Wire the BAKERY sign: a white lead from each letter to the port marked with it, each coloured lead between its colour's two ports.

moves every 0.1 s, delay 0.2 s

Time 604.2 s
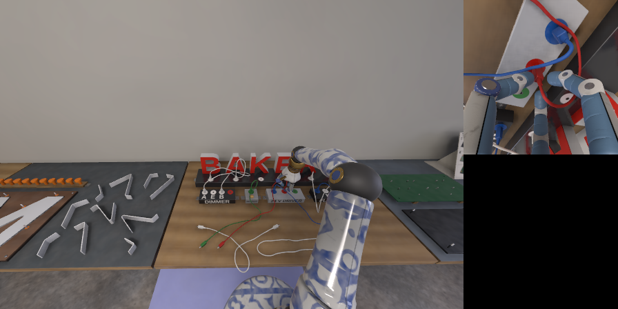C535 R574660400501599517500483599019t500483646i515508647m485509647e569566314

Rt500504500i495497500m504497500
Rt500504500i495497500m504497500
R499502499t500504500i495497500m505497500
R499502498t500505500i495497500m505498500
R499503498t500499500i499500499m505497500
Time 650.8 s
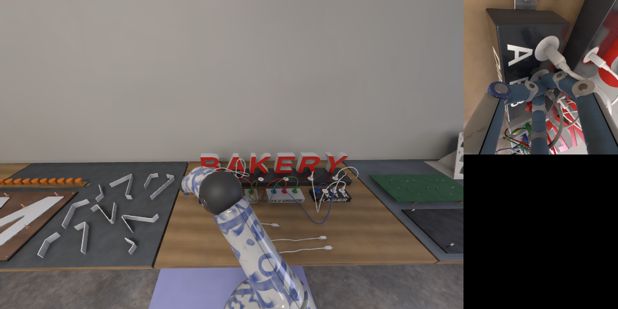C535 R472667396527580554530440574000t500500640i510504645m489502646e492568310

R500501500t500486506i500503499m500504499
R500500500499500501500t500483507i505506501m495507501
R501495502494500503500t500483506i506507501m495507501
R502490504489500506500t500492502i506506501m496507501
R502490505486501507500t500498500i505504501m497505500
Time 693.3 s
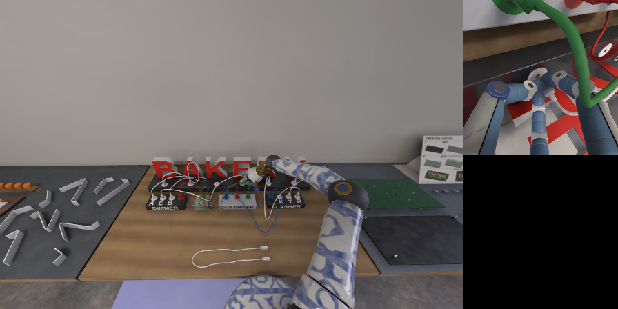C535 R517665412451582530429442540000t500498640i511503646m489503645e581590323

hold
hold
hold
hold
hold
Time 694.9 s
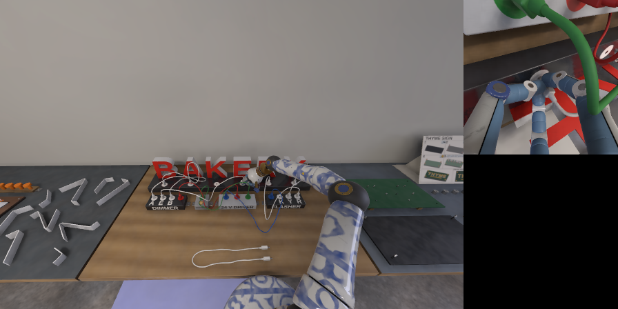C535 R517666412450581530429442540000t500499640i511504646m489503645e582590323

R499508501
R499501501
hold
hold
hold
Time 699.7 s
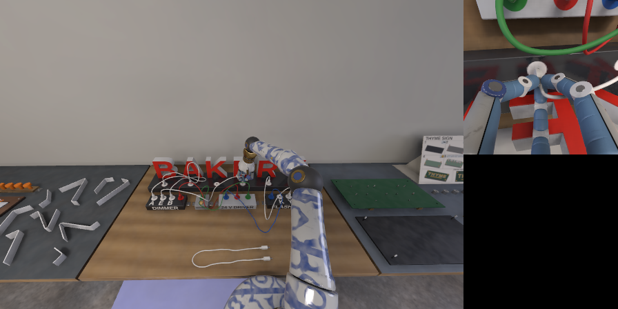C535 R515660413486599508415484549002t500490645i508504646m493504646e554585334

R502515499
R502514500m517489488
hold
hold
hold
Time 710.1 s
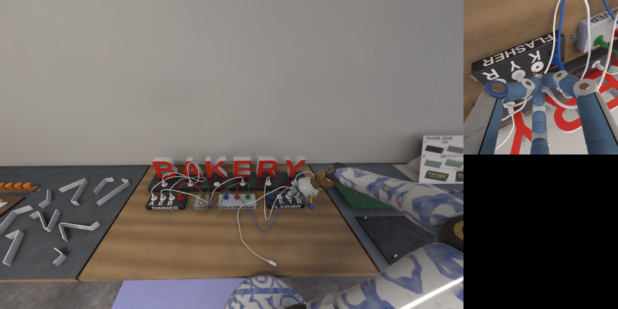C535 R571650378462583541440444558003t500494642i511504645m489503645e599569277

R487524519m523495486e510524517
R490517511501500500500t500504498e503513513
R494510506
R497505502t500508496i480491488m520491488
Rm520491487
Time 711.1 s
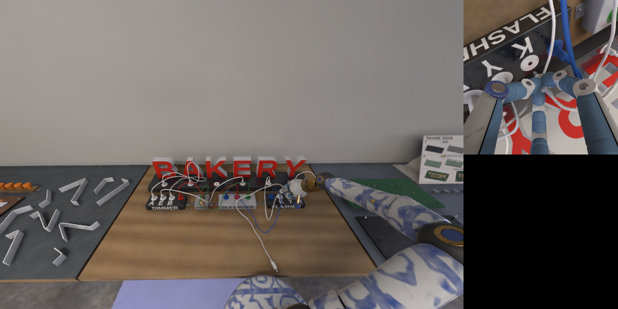C535 R567660388461579547445439557003t500495642i511503645m489503645e605581284

R499505500498500500500t500512493i475489483m525489483
R498508500
R498509501497501499500
R499508500
R500504500499500500500
hold
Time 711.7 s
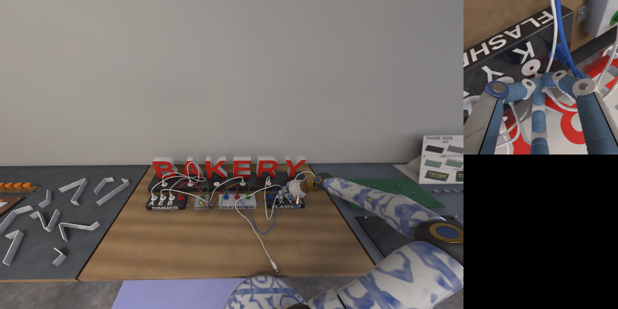C535 R566662388461580545445440559002t500495642i511503645m489502645e605581286

R500501500
hold
hold
hold
hold
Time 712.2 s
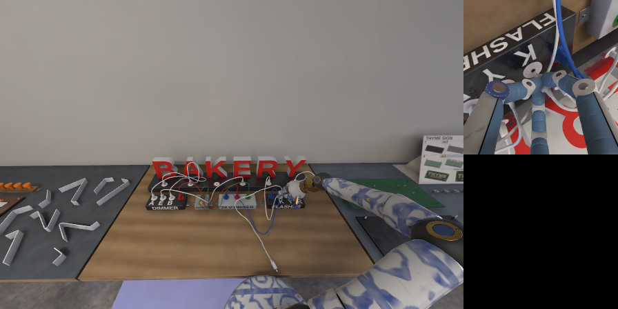C535 R566663388461581545445441559002t500495642i511503645m489502645e605582286

hold
R500502500
R500504500
R500506500
R500506500
R500506500
R500508500
R500509500
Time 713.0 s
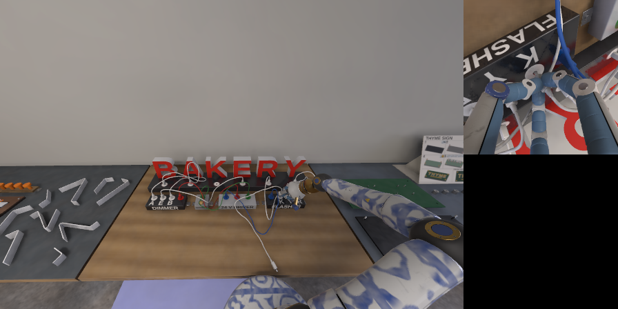C535 R566664388461581545445441559002t500496642i511503645m489502645e605583287

R499509500
R499510501
hold
R499508501
hold
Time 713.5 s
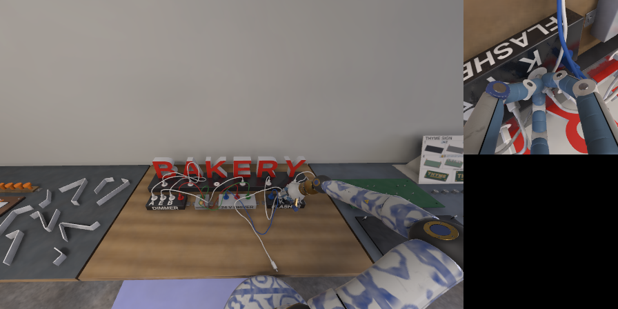C535 R566667389461580545445441559002t500496642i511503645m489503645e605584288

hold
R499508501
R499509501
R499509501
R499509501
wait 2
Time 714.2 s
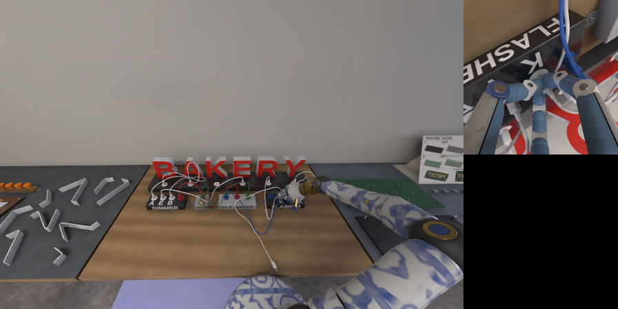C535 R566667389461580545445440559001t500498641i511504645m489503645e606584288

R499504501
R500501500t500503498i482492489m518492488
R500500500t500491503i495500497m504501497
Rt500484505i505506501m494507501
Rt500483505i507508501m493508501
R500500500i507508502m493509502
Rm494506501
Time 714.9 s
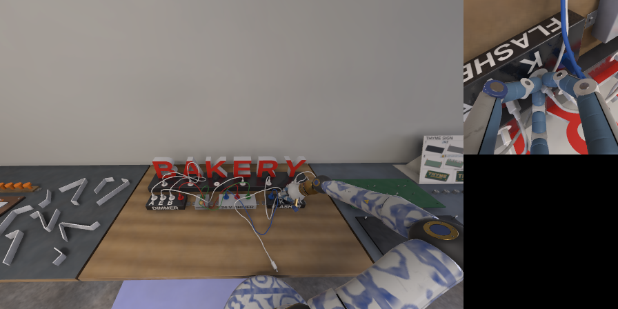C535 R566667388461581545445441559012t500487645i513505645m487505645e605583287

R500501500t500493502i501501501m496504501
R501500499t500493502
R502498498t500493503i499499500
R503495496t500493503m500500501
R505490494t500495502
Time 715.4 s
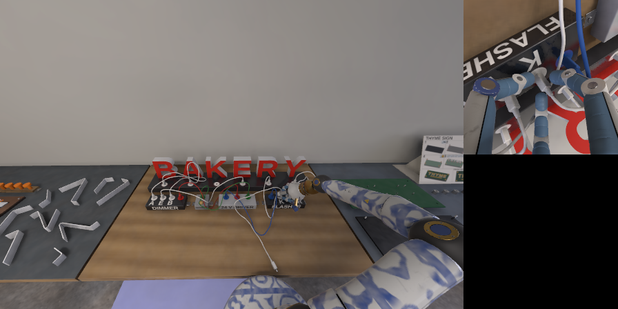C535 R566666388461581545445441559026t500482645i518511647m480513647e605583287

R508483490t500499500m502498500
R511475487t500503499m502497499
R515465482t500504499e502489471
R516458477499500499500t500503499e503490466
R508456468493500493500e487472472
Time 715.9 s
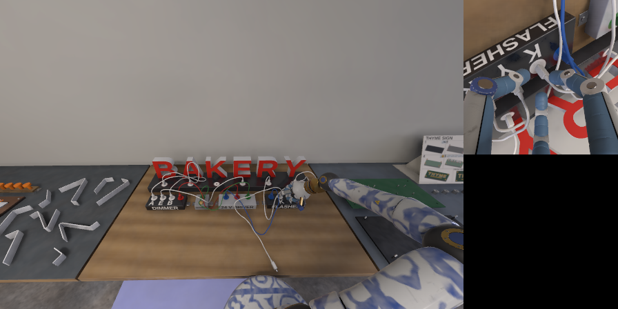C535 R570656383461581545445441559028t500477647i518510647m481511647e606578277

R493460460484500486500e466451484
R471475456477500480500
R456492456472501477500
R451503458470501474500
R452507460469501474500
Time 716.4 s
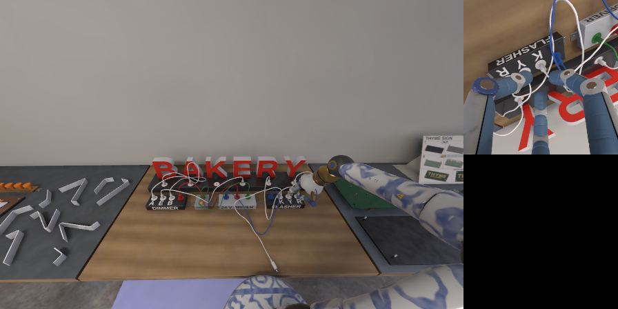C535 R569638366477593528437464568026t500479647i518510647m482510647e593561270

R455512462470501474500
R457517464471501475500e459505557
R463521469474500478500e451506552
R469523474479500482500e439503542
R473523476482500484500e433504533
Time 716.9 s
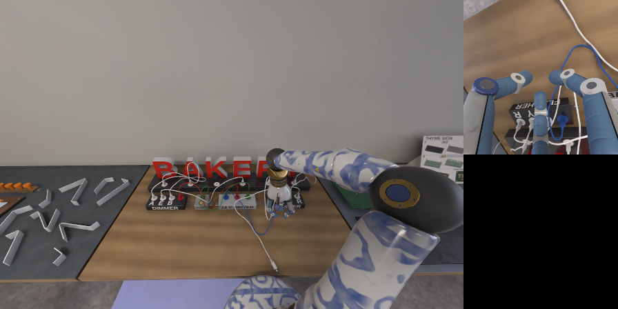C535 R547643343522595476437532571026t500479647i518510647m482510647e565549292

R477529476483500485500e433512531
R482540476484500486500e434523533
R489540480488500489500e447525527
R497530488494500494500e470517516
R502517494e489508507
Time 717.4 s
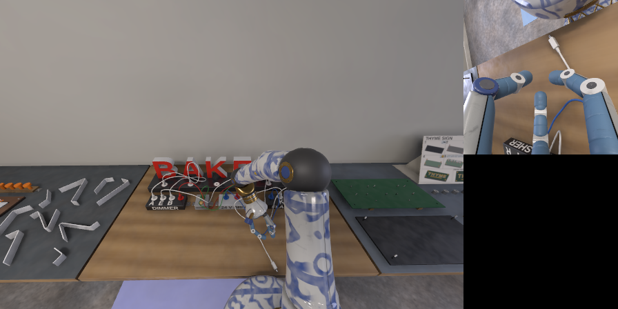C535 R534659328548568445455573551026t500479647i518510647m482510647e527558314

R502508498
hold
hold
hold
R502504495
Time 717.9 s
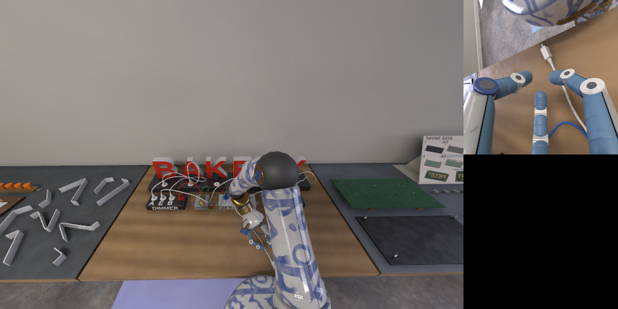C535 R534665326550565443457576549026t500479647i518510647m482510647e524560316

R505507488
R509511481500501501500e496496494
R511515476501502501500e493496494
R510516477e493498496
R508515481500501500500e494501500
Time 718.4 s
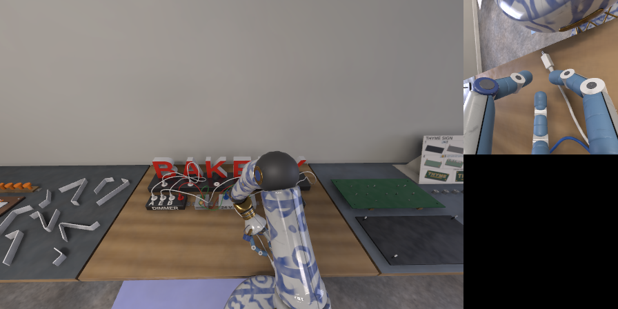C535 R537668320549566443457576549026t500479647i518510647m482510647e523559315

R505513488e495503501
R503510493e496503502
R502507496
R501505498
hold
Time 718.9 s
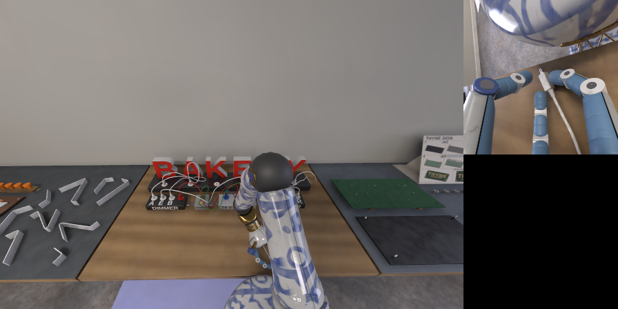C535 R540674312549566442458575550026t500479647i518510647m482510647e520560315

hold
R500502500
hold
Rt500503500i498500500m503500500
Rt500505500i496499500m504499500
R500503499t500505500m504499500
Rt500505500i496499500m504499500
Rt500504500i496499501m504499501
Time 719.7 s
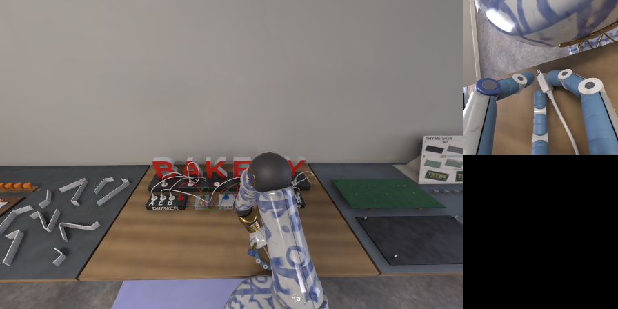C535 R540675312549566442458575550017t500483647i515507646m485508646e520560316

R501501500t500503500
Rt500502498i497500498m503500498
Rt500504497i493498495m507498495
Rt500501500i497500499m503500499
Rt500499502m503500501
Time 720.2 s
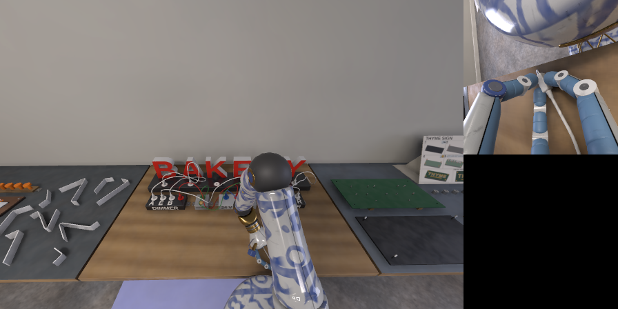C535 R540676312549566442458575550011t500488645i512506646m487506646e520560316

R500502500t500498502i497501501m503500501
Ri496501500m504499500
Rm504500500
R500500500i495501499m505500500
R500497500i495502499m505501499
R500493500
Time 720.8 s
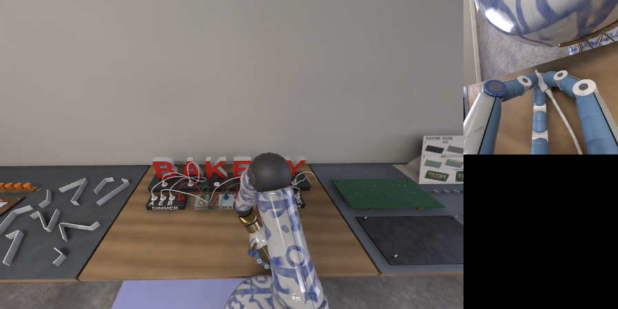C535 R540676312549566442458575550011t500488647i513505648m487506648e520560316

R500489500i494501498m506500498
R500483499m506499497
R500478499i493500497
R500479499
R501485500m506498497
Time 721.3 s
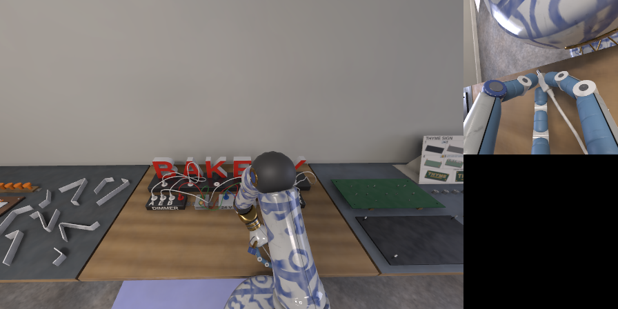C535 R540670312549566443457575550012t500488647i513507648m488507648e521557312

R501492500i492499496m507498496
R500498500
hold
Ri492499496
Rm508498496
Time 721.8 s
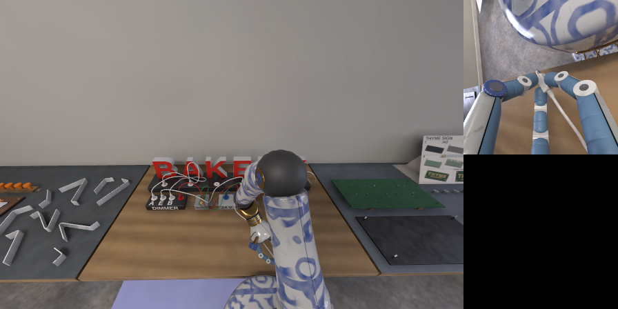C535 R540663312548566442457575550011t500488647i512507647m488507647e522553307

R500500501t500503500i495500498m504499498
R496496506502500501500t500504498i493497497m507497497
R491489513504500503500t500510495i486493493m513493493
R482479523507499505500t500514492i479489487m521489487
R475470534511498507500t500513492i478489485m522489485
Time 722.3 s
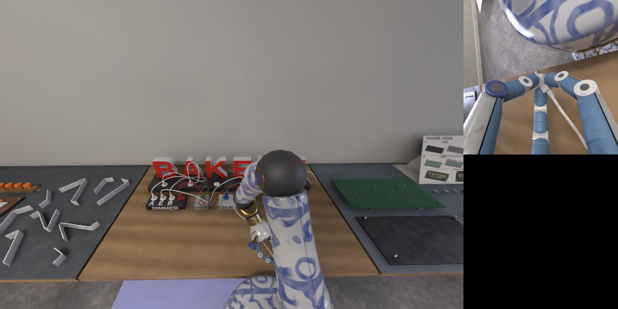C535 R539663313548567443457575551009t500490646i512506647m488506647e522553306

R470466542515498511500t500510494i478491485m522490485e509485476
R468465546518498513500t500508495e516487479
R467467549520497515500i477492485m522491486e520489483
R466470551522496516500e519492486
R466474553523495518500e517494489
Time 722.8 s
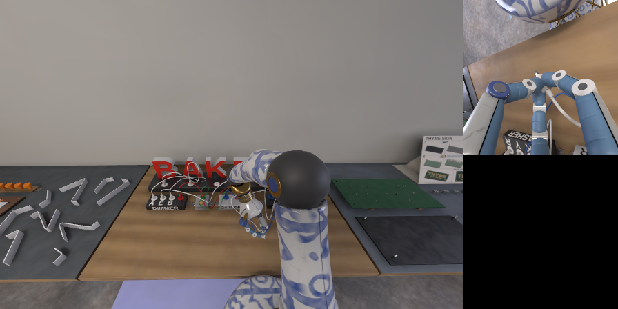C535 R524646334536586464444551566003t500495643i511503646m489504646e528545295

R466479554524495519500e516497493
R467485556524495520500e515499498
R467490558524495520500e514501504
R468496561524494520500e512504510
R469501561523494519500i476493485m522492486e511508516
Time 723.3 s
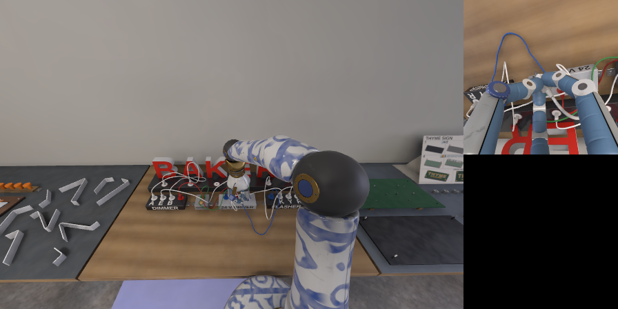C535 R506635364506600506430501571003t500495643i511503646m489504646e536544293

R469505561522494519500
R469508561520495518500
R470518558518495516500
R472529551515495513500e509531542
R479541536511497509500e505531537
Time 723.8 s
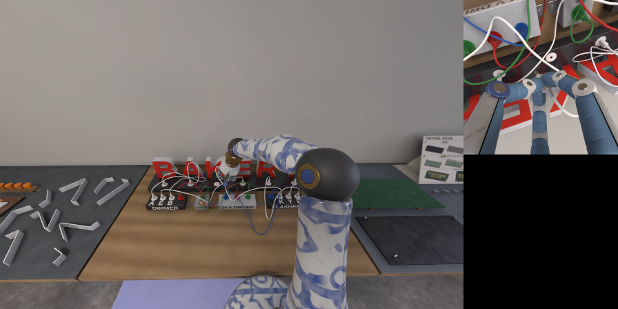C535 R488636397474588540431454556003t500495643i511503646m489504646e541552307

R486547521507499506500e498526529
R492541509t500507496i475494485m523492486e494519520
R495532504e493513513
R497522502e494508508
R499513501m524493485e497505505
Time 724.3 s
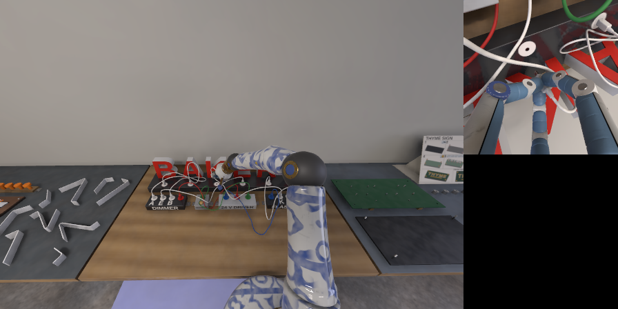C535 R480654411463578550435440546003t500495643i511503646m489504646e540564321

R500506500t500509494i478490486m521490486e499501501
Re499500500
hold
Ri478491486
Rt500511493i476490483m524489484
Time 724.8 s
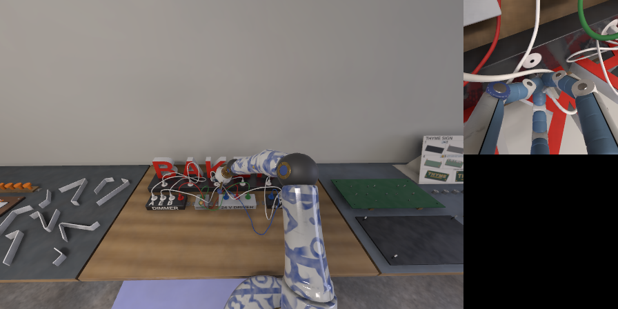C535 R479659412463578550435440546003t500496643i511503646m489504646e539566323

R500504500499499501500t500512492i474489481m525488482
R500508500498499502500t500513492m526488482
R500510500497500502500
R499508500
R499506499499500501500
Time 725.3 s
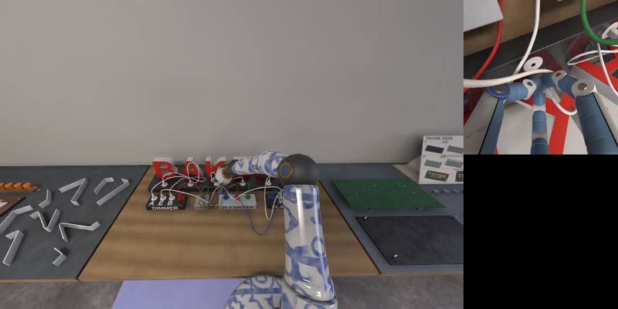C535 R479661411461578548435439546002t500496642i511503646m489504646e541567324

hold
R501501500
hold
hold
R499502500
R499503501
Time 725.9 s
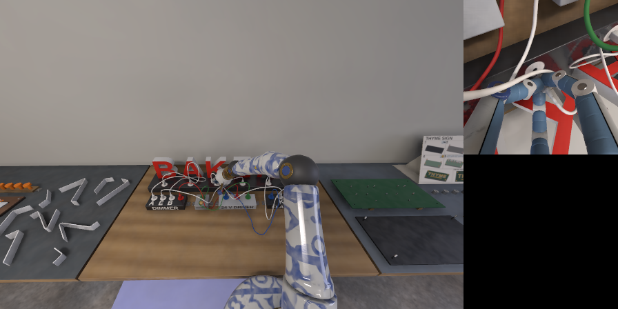C535 R479663411460579547436439547002t500496642i511503646m489504646e542569325

R500504501
R500505500
R500506500
R500507500
R500508500
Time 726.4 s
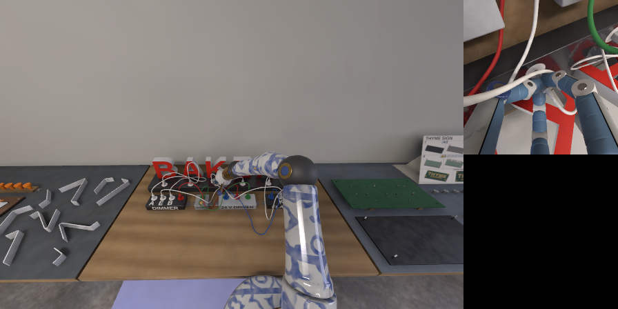C535 R478664412460579547436439547002t500497642i511503646m489504646e541570326

R500510500
R500511500
R500501501
R499500502
hold
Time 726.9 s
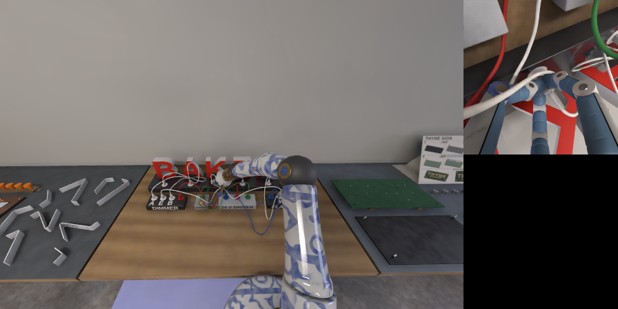C535 R479665411460578547436439547000t500499641i511504646m489503646e541570326

hold
hold
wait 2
R500501500
R500500500
R500500500
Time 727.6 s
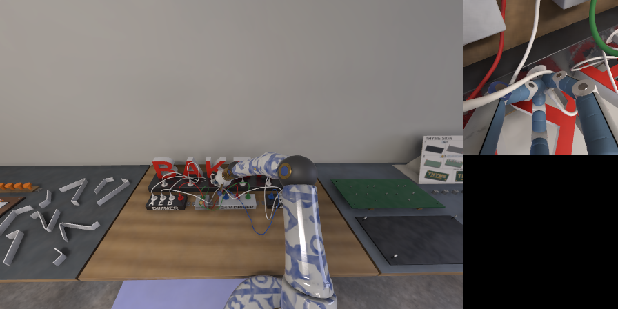C535 R478664411460579547436439547000t500498641i511504646m489503646e541570326

R500501499
R500503499
R500505500
R500506500
R500506500
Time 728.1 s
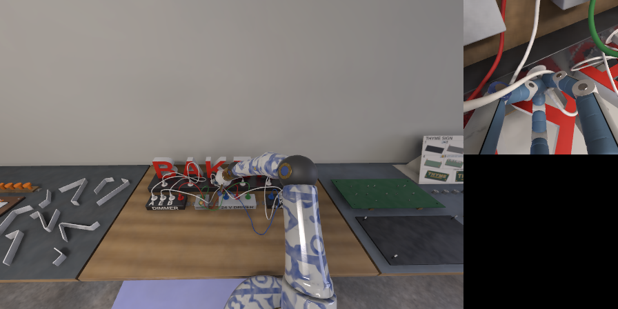C535 R478664411460579547436439547000t500499641i511504646m489503646e541570326

R500501501
R500501501
hold
hold
hold
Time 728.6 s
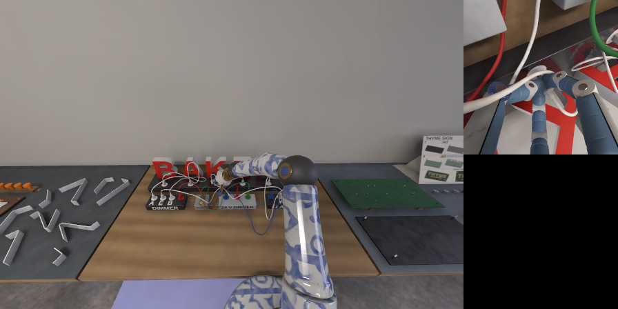C535 R479664411460579547436439547000t500499641i511504646m489503646e541570326

hold
hold
R500501500
R500500501
R499500502
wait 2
R500502500
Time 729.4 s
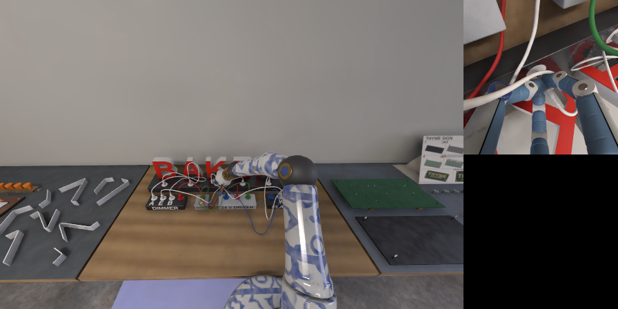C535 R478664412460579547436439547000t500498641i511504646m489503646e541570326

R500504500
R500505500
R500507500
R500508501
R500501501
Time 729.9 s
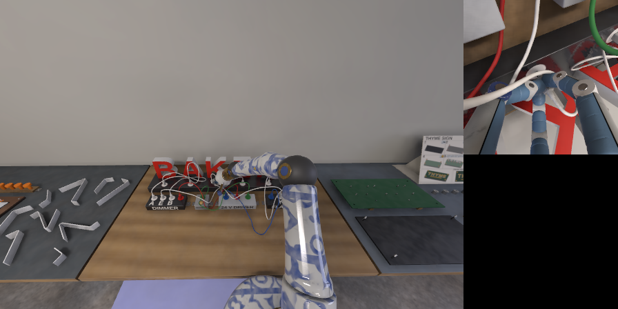C535 R478664412460578547436439547000t500499641i511504646m489503646e541570326

hold
hold
hold
hold
hold
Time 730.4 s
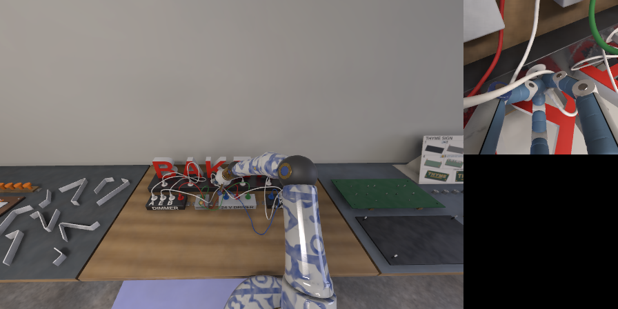C535 R478664412460579547436439547000t500499641i511504646m489503646e541570326

hold
R500501499
R500500498
hold
R500501500
R500502500
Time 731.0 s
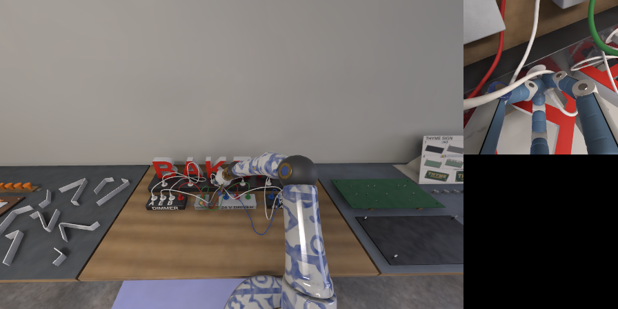C535 R478664411460579547436439547000t500499641i511504646m489503646e541569326

R501503500
R501503500
R501504500
hold
R500504501
R499504501
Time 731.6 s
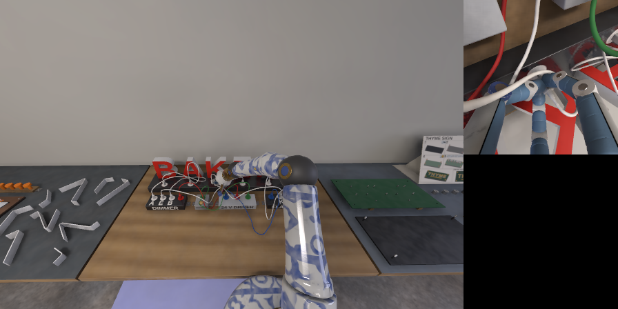C535 R479664411460579547436439547000t500499641i511504646m489503646e541570326

hold
R499505500
hold
R500506499
hold
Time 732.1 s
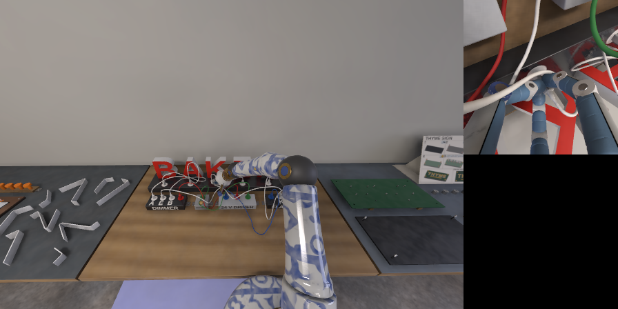C535 R478665411460578547436439547000t500499641i511504646m489503646e541570326

R500506501
hold
R500507501
hold
hold
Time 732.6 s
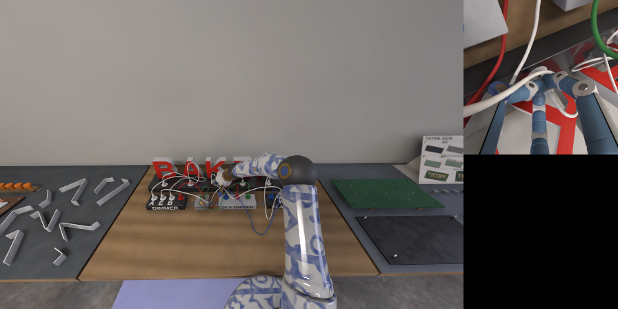C535 R479665411460578548436439547000t500499641i510504646m489503646e541570326

R499507502
hold
R499508502
hold
R499509502
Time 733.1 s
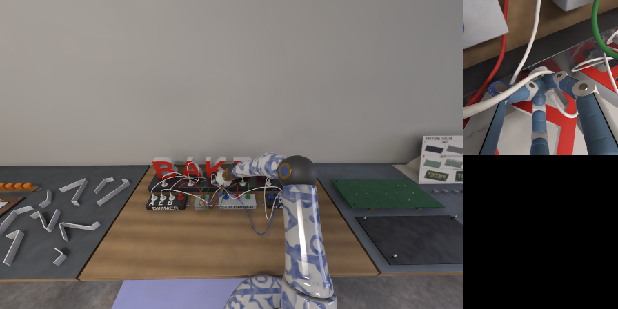C535 R479665412460578548436439547000t500499641i510504645m489503646e541570327

hold
hold
R499505501
R499502500
R499501500
R500501499
